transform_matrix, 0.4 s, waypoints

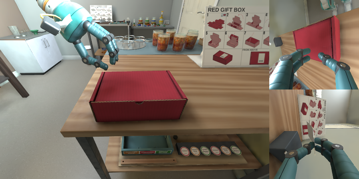R 344 -654 170, 99 -8 -10, 10 2 99, 0, tips 0 -6 145, 12 7 146, -12 8 146. L 487 48 139, -14 -61 -78, 19 76 -62, 20, tips 0 19 145, 12 -18 146, -12 -18 147. Base. Head -4 37. Camera 195 -6 257, 80 -6 -60, -7 -100 0
right matrix: 0.081 0.098 0.992 0.344 0.996 0.021 -0.083 -0.654 -0.029 0.995 -0.096 0.170; gripper: 0.000; thumb: 0.000 -0.006 0.145; index: 0.012 0.007 0.146; middle: -0.012 0.008 0.146
left matrix: -0.972 0.192 -0.136 0.487 0.235 0.760 -0.606 0.048 -0.013 -0.621 -0.784 0.139; gripper: 0.020; thumb: 0.000 0.019 0.145; index: 0.012 -0.018 0.146; middle: -0.012 -0.018 0.147
base: 0.000 0.000 0.000
head: -0.070 0.646

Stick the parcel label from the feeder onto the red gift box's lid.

right matrix: 0.126 0.101 0.987 0.373 0.992 0.015 -0.128 -0.554 -0.028 0.995 -0.098 0.171; thumb: 0.000 0.004 0.140; index: 0.012 0.001 0.143; middle: -0.012 0.001 0.143
left matrix: -0.972 0.192 -0.137 0.487 0.235 0.760 -0.605 0.048 -0.012 -0.621 -0.784 0.138; gripper: 0.021; thumb: 0.000 0.020 0.146
